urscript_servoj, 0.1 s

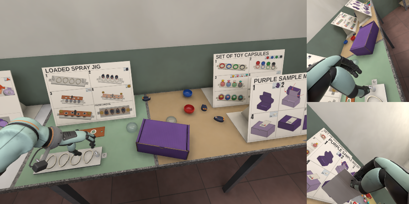R joints 50 122 -79 132 -15 -43 147, 429 -472 1057, 59 -11 -80, 79 -14 60, 0, tips 13 34 103, 17 43 105, 4 43 104. L joints -4 57 8 131 93 -82 14, 356 305 932, 3 -2 -100, -77 64 -4, 33, tips 13 -17 105, 18 -62 105, 3 -62 105. Torso joints 272. Base. Camera 126 16 1407, 73 12 -67, 15 -99 -1
servoj([0.8764, 2.1330, -1.3792, 2.2963, -0.2653, -0.7521, 2.5738]) # right
rq_move(255) # right
set_thumb([0.013, 0.034, 0.103]) # right
set_index([0.017, 0.043, 0.105]) # right
set_middle([0.004, 0.043, 0.104]) # right
servoj([-0.0736, 0.9996, 0.1391, 2.2928, 1.6196, -1.4397, 0.2471]) # left
rq_move(151) # left
set_thumb([0.013, -0.017, 0.105]) # left
set_index([0.018, -0.062, 0.105]) # left
set_middle([0.003, -0.062, 0.105]) # left
set_torso([0.272])
set_base([0.000, 0.000, 0.0000])

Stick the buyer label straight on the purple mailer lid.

servoj([0.8766, 2.1341, -1.3768, 2.3018, -0.2581, -0.7563, 2.5680]) # right
set_thumb([0.013, 0.039, 0.102]) # right
set_index([0.017, 0.039, 0.103]) # right
set_middle([0.004, 0.040, 0.102]) # right
servoj([-0.0779, 0.9983, 0.1433, 2.2899, 1.6223, -1.4377, 0.2397]) # left
rq_move(152) # left
